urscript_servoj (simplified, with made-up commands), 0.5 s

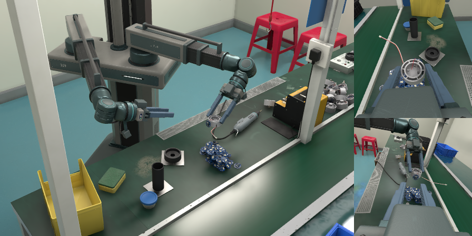R joints -37 159 197 72 -98 -101, 493 446 230, -68 67 -30, 67 73 13, 30. L joints 75 43 78 53 -96 -95, 366 597 161, 74 -32 -59, -40 -92 -1, 51. Torso joints 564. Camera 1635 856 1027, -79 -26 -56, -32 95 1
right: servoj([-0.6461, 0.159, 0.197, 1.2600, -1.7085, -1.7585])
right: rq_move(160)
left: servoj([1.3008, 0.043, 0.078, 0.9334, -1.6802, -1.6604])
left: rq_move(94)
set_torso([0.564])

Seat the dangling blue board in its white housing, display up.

right: servoj([-0.6720, 0.159, 0.196, 1.2297, -1.6837, -1.7517])
left: servoj([1.2143, 0.030, 0.065, 1.1566, -1.7132, -1.5362])
left: rq_move(125)
